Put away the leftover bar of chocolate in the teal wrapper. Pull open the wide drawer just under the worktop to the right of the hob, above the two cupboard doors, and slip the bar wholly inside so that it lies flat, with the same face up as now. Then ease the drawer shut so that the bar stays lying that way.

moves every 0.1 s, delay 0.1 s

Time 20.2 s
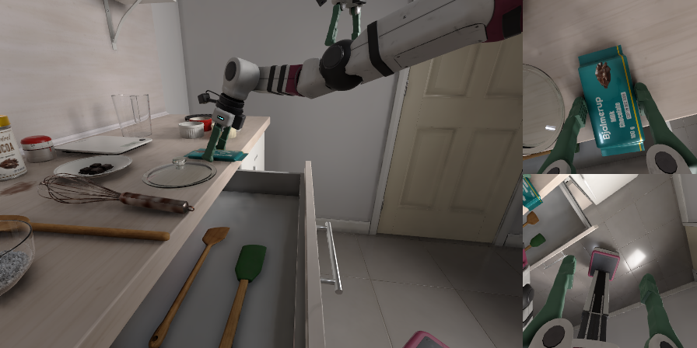C522 R558481444500600500581500559100e613446429 L468551413463593508521500598075e539496374

hold
L499501499500500500495
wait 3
L500501500
hold
hold
L503493501
L509485502499500499500
L523481505498499498500
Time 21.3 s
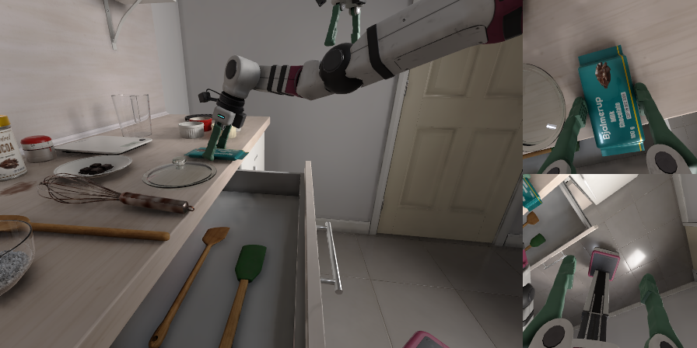C522 R558482444500600500581500559100e613446429 L470548413464593508521500598075e539499373

L539483507497498498500
L549489505498498497500
L552494503498498496500
L551500500498498496500
L548505498498498495500
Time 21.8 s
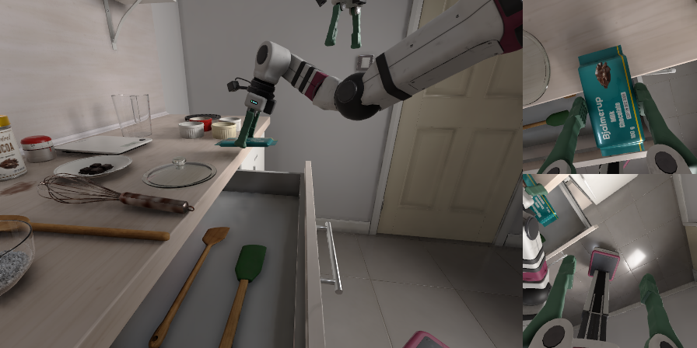C522 R558482444500600500581500559100e613446429 L495543416468595504518502598075e550512372

L537510497499498495500
L524512497499499496500
L512508498
hold
hold
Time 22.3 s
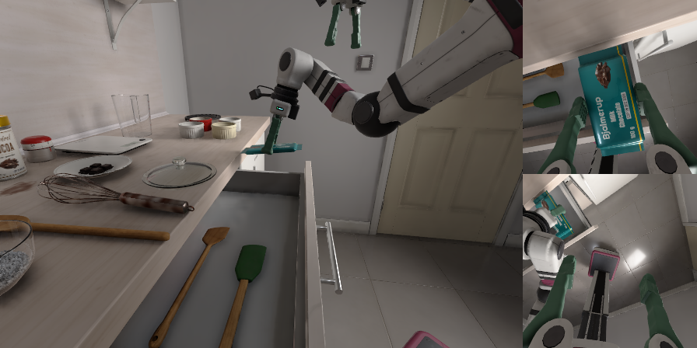C522 R558482444500600500581500559100e613446429 L506547416473596502517503599075e557518372

L500500500
L501501500
L503509498500499499500
L504518496500499498500
L500528494500499497500
